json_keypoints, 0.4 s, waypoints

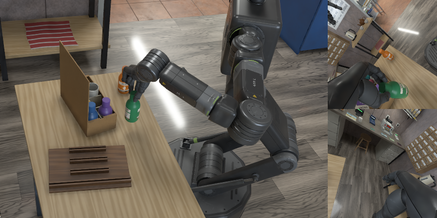R 516 -31 382, 0 0 -100, 100 0 0, 96, tips 15 -12 123, 21 106 124, 4 106 125, -13 107 122, -28 104 102. L 349 366 188, 16 7 -98, -33 94 2, 20, tips 16 -26 124, 24 -62 125, 6 -62 126, -10 -40 59, -21 -40 53. Base. Camera 238 1414 1117, 1 -73 -68, -98 -14 14
{"right": {"points": [516.3, -30.6, 502.3, 458.2, -31.1, 382.3, 574.2, -31.2, 382.3], "thumb": [14.9, -12.0, 123.1], "index": [21.1, 105.6, 124.2], "middle": [3.9, 106.3, 125.3], "ring": [-12.5, 106.7, 121.6], "little": [-28.2, 104.4, 102.2]}, "left": {"points": [330.3, 356.7, 305.7, 342.6, 384.6, 187.9, 356.0, 346.6, 187.2], "thumb": [15.5, -26.3, 124.4], "index": [23.7, -61.6, 125.2], "middle": [5.7, -61.6, 125.7], "ring": [-9.6, -40.4, 58.6], "little": [-21.3, -40.2, 53.0]}, "base": [0.0, 0.0, 0.000]}

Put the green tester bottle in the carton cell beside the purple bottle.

{"right": {"points": [517.0, -31.0, 502.0, 458.9, -31.1, 382.0, 574.9, -31.2, 382.0]}, "left": {"points": [401.0, 284.0, 340.1, 415.9, 303.0, 221.8, 424.8, 278.9, 221.9], "thumb": [15.7, -42.2, 120.4], "index": [22.6, -55.0, 123.3], "middle": [5.5, -52.1, 121.9], "ring": [-9.6, -41.1, 57.2], "little": [-21.2, -40.8, 52.4]}, "base": [0.1, 0.2, 0.000]}
